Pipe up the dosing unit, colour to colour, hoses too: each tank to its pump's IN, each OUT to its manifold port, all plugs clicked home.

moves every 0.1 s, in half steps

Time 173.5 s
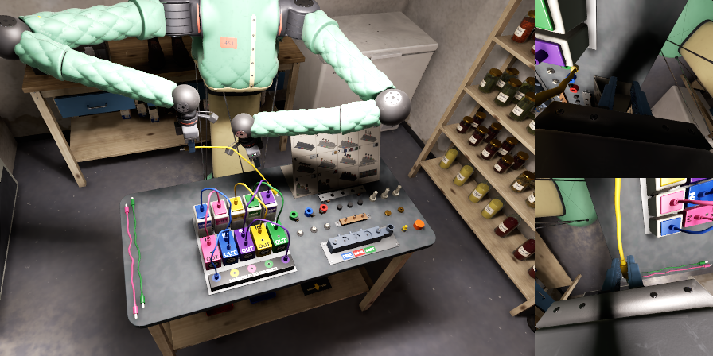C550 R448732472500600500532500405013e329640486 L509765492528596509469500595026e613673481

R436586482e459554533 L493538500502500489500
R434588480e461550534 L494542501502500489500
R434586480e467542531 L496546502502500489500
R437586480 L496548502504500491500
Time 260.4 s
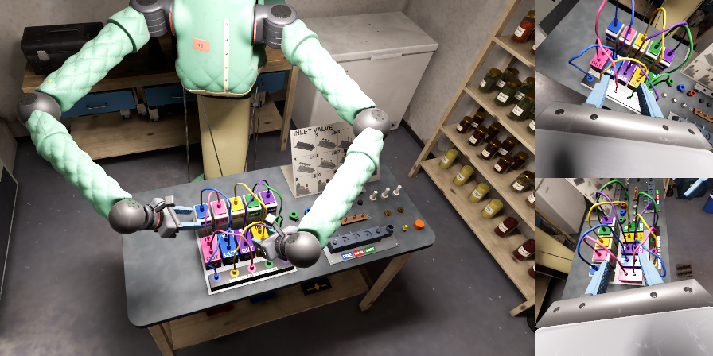C550 R463727398568561542552500415050e336687467 L515730387458572556581501559050e598682469

R471410522497510505500 L507400519495486497500
R461404527495514508500e460442514 L511396527496482495500e526458515
R451406535492518512500 L516396534494476494500e538452523
R440416540492522516500 L520410542491470492500
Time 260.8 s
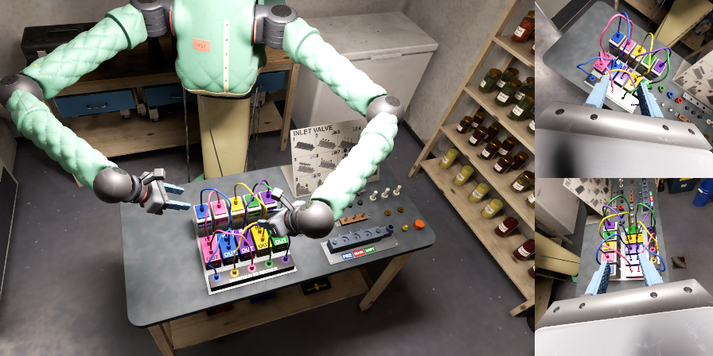C550 R456708403567566532543500410050e324674473 L517709391454575547573501569050e608672476

R433438544492526519500 L523434549491466489500
R429462542494528520500 L525460550491464489500
R425484542495528523500 L525482553492462487500
R425496537495528523500e451462545 L524494554493462486500
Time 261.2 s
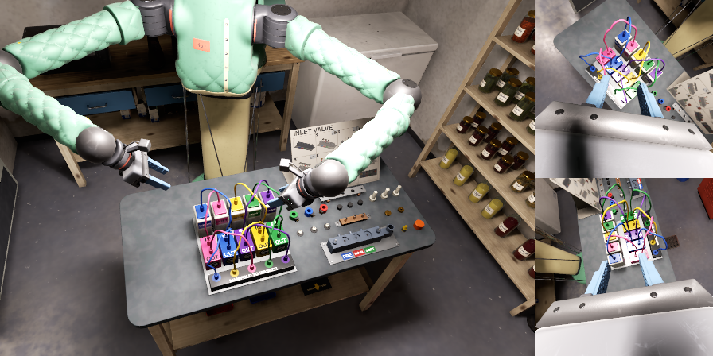C550 R442700412562577516526500403050e310663484 L522700401451582530553501585050e623666489

R425498534495528523500e452460547 L525498560494462487500
R426500533496528524500e460464543 L524498561494464487500
R431506531498526525500e471474533 L524506561495466485500
R440518525499524523500e483480522 L520518554495470485500
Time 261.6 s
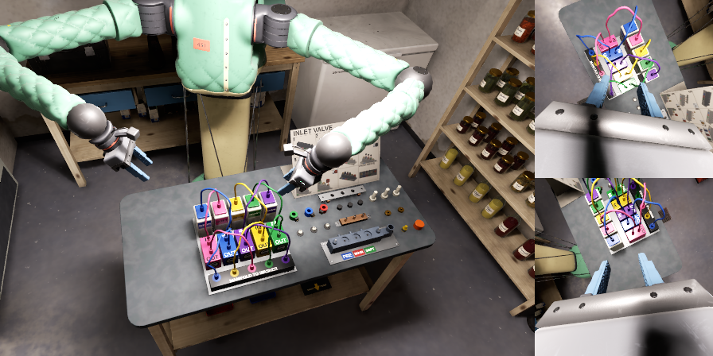C550 R429700418552585504508499400050e299655495 L527700412453587515533501595050e634663503

R454536520500518519500 L516534542497476486500
R473546511501510510500 L506546523
R491542503501502506500 L500540507
R497532498 L500530500
